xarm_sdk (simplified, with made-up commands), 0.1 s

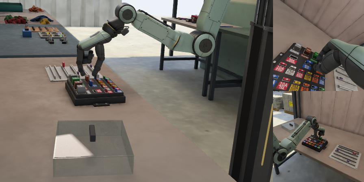R 620 164 937, 5 1 -100, 98 18 5, 12, tips 19 34 149, 21 77 150, 8 53 82, -13 51 72. Base. Camera 464 1461 1269, -2 -96 -29, -100 1 6
arm.set_servo_cartesian([619.9, 164.2, 936.6, 176.9, -0.2, 100.5])
arm.set_gripper_position(85)
arm.move_thumb(19.1, 34.3, 148.6)
arm.move_index(20.7, 76.8, 150.2)
arm.move_middle(8.2, 53.1, 81.5)
arm.move_ring(-13.5, 50.6, 72.5)
base.move(0.0, 0.0, 0.0)

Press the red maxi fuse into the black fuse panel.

arm.set_servo_cartesian([641.3, 119.4, 940.7, 177.0, -0.2, 100.5])
arm.move_thumb(19.2, 34.8, 149.0)
arm.move_index(20.3, 77.8, 150.2)
arm.move_middle(8.2, 52.8, 88.1)
arm.move_ring(-13.5, 49.0, 77.9)
